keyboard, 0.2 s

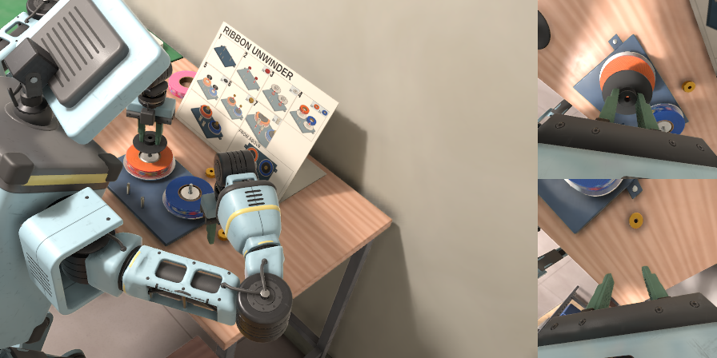R 69 1092 943, 0 100 0, 93 -1 37, 50. L -134 1094 1244, 0 100 0, 99 0 -11, 29. Base. Camera 2054, 11 69 72, 99 -15 0

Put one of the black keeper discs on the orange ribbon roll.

L> f3 x29
